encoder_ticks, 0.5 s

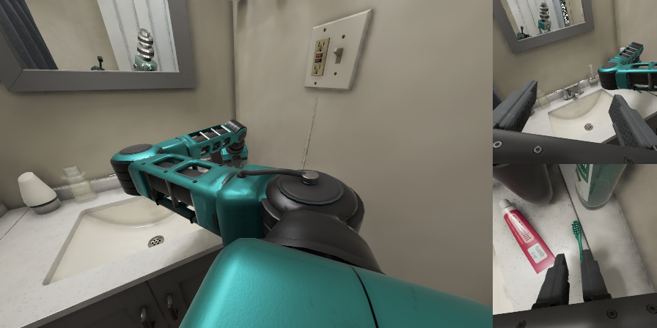R joints 86 8 90 101 115 74 -57, 315 -654 905, 22 -39 -89, -82 -56 4, 20. L joints 61 34 -24 142 -110 63 5, 334 11 1209, 41 -91 -7, -84 -35 -41, 94. Torso joints 142. Camera 69 -87 1245, 28 -84 -46, -95 -31 0
3025,2143,3078,3197,3353,2889,1399,20,2736,2433,1780,3669,800,2760,2102,94,142

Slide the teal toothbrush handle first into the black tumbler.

3011,2161,3120,3225,3400,2902,1339,20,2736,2432,1780,3669,800,2760,2102,94,142
